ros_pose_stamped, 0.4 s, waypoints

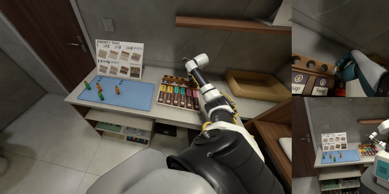R 444 -710 88, 3 0 -100, 49 -87 1, 12, tips 15 33 124, 22 61 125, 4 60 123, -10 40 66, -22 39 59. Base. Head -32 47. Camera 81 -48 579, 55 -36 -76, -52 -85 2
pose: {position: {x: 0.4444, y: -0.7105, z: 0.0882}, orientation: {x: 0.967, y: 0.256, z: 0.012, w: 0.004}}
gripper: {position: 0.0120}
thumb: {thumb_x: 0.0148, thumb_y: 0.0333, thumb_z: 0.1245}
index: {index_x: 0.0219, index_y: 0.0609, index_z: 0.1248}
middle: {middle_x: 0.0037, middle_y: 0.0597, middle_z: 0.1230}
ring: {ring_x: -0.0095, ring_y: 0.0404, ring_z: 0.0656}
little: {little_x: -0.0215, little_y: 0.0389, little_z: 0.0594}
base: {forward: 0.0000, left: 0.0000, turn_left: 0.000}
head: {pan: -0.551, tilt: 0.815}

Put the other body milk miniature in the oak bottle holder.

pose: {position: {x: 0.4451, y: -0.7103, z: 0.0871}, orientation: {x: 0.967, y: 0.256, z: 0.012, w: 0.004}}
gripper: {position: 0.0124}
thumb: {thumb_x: 0.0148, thumb_y: 0.0317, thumb_z: 0.1245}
index: {index_x: 0.0219, index_y: 0.0614, index_z: 0.1248}
middle: {middle_x: 0.0037, middle_y: 0.0602, middle_z: 0.1230}
ring: {ring_x: -0.0096, ring_y: 0.0404, ring_z: 0.0653}
little: {little_x: -0.0214, little_y: 0.0390, little_z: 0.0590}
base: {forward: -0.0002, left: -0.0001, turn_left: -0.001}
